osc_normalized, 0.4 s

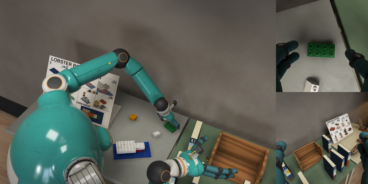R 427 -381 536, 98 7 -21, 6 -100 -4, 126, tips 0 -75 146, 12 74 147, -12 74 147. L 613 166 60, 44 16 -88, 33 -94 0, 84, tips 0 51 145, 12 -50 147, -12 -50 146. Base. Camera -138 -876 1439, 34 65 -68, 91 -41 6

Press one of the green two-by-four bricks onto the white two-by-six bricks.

[0.000, 0.000, 0.000, 0.000, 0.000, 0.000, -1.00, 0.000, 0.000, 0.000, 0.000, 0.000, 0.000, 0.000, 0.000, 0.000, 0.014, 0.000, -0.086, -0.039, 0.162, -0.006, -0.17, 0.000, -0.042, 0.000, 0.000, 0.030, 0.000, 0.000, 0.036, 0.000, 0.000, 0.000, 0.000]
